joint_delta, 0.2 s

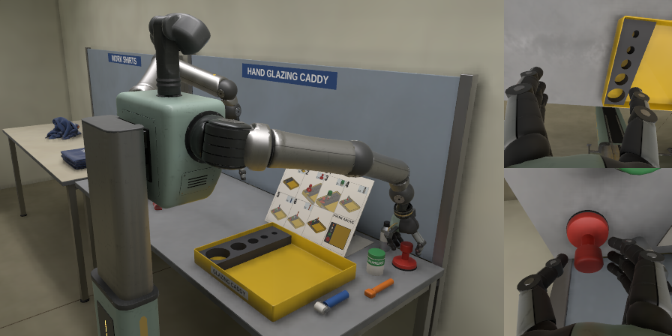R joints 81 26 -109 40 -49 5 21, 766 -340 72, 34 0 -94, 0 100 0, 62, tips 0 -41 145, 23 38 146, 0 38 146, -23 38 146. L joints 125 46 -123 128 -71 15 -103, 428 228 270, 0 0 -100, 0 -100 0, 126, tips 0 76 145, 23 -74 147, 0 -74 147, -23 -74 147. Torso joints 829. Base. Camera -500 -1022 772, 61 74 -30, 77 -63 1

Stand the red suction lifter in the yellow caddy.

R501501500500500501499501t500500500i500500500m500500500r500500500 B500500500
